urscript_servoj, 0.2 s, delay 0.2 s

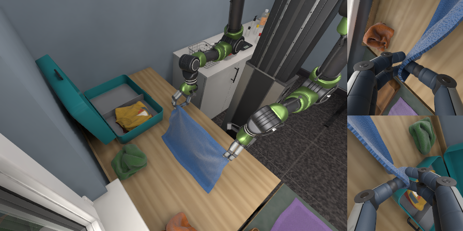R joints -6 -25 124 14 -99 25, 382 -172 248, 60 0 -80, 74 -38 55, 0, tips 0 -5 141, 12 9 145, -12 6 144. L joints -4 -25 124 14 -99 24, 382 178 248, 60 0 -80, -74 -37 -55, 0, tips 0 5 141, 12 -8 144, -12 -6 144. Torso joints 842. Base. Camera 803 308 942, -41 -49 -77, -79 61 3
servoj([-0.0985, -0.4288, 2.1647, 0.2492, -1.7286, 0.4437]) # right
rq_move(255) # right
set_thumb([0.000, -0.005, 0.141]) # right
set_index([0.012, 0.009, 0.145]) # right
set_middle([-0.012, 0.006, 0.144]) # right
servoj([-0.0755, -0.4316, 2.1655, 0.2470, -1.7302, 0.4178]) # left
rq_move(255) # left
set_thumb([0.000, 0.005, 0.141]) # left
set_index([0.012, -0.008, 0.144]) # left
set_middle([-0.012, -0.006, 0.144]) # left
set_torso([0.842])
set_base([0.000, 0.000, 0.0000])

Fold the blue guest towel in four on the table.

servoj([-0.1102, -0.4861, 2.1335, 0.2549, -1.7301, 0.4482]) # right
set_thumb([0.000, 0.018, 0.127]) # right
set_index([0.012, -0.013, 0.134]) # right
set_middle([-0.012, -0.013, 0.134]) # right
servoj([-0.0812, -0.4898, 2.1344, 0.2540, -1.7302, 0.4247]) # left
set_thumb([0.000, -0.016, 0.127]) # left
set_index([0.012, 0.012, 0.134]) # left
set_middle([-0.012, 0.012, 0.134]) # left
set_base([0.000, 0.000, -0.0001])
